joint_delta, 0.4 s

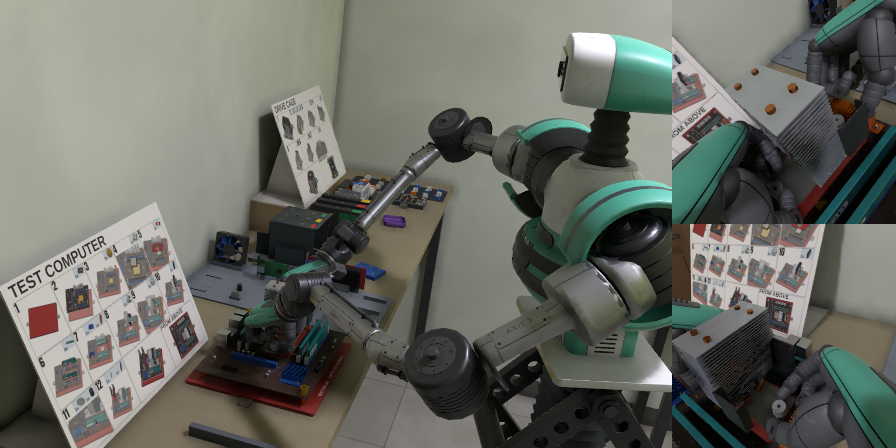R joints 97 63 -134 101 59 4 76, 490 -197 878, 0 65 -76, 100 3 2, 11, tips 15 28 124, 15 65 125, 6 44 74, -10 40 66, -21 40 59. L joints 54 13 -69 76 46 -51 25, 517 -108 862, -9 -16 -98, -80 60 -3, 9, tips 17 -29 107, 18 -63 107, 7 -43 74, -10 -41 66, -22 -39 60. Torso joints 320. Base. Camera 434 1057 1565, -1 -94 -35, -99 -3 10

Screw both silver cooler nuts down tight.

R504492493494501505506499t500501500i500500500m500500499r500500500l500500500 L506502508474524511468500t499499499i500499501m500500500l500499500 B500500500
